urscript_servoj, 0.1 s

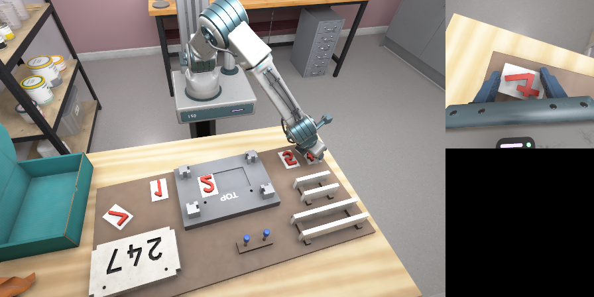R joints -1 47 34 105 19 34 75, 460 344 35, -23 52 -82, 91 41 1, 65. Torso joints 528. Base. Camera 953 -96 702, -64 13 -76, 20 98 0
servoj([-0.0234, 0.8196, 0.5982, 1.8291, 0.3331, 0.5887, 1.3177])
rq_move(105)
set_torso([0.528])
set_base([0.000, 0.000, 0.0000])

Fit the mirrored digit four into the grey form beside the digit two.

servoj([-0.0235, 0.8185, 0.5982, 1.8291, 0.3332, 0.5896, 1.3183])
rq_move(198)
set_base([0.000, 0.000, 0.0004])
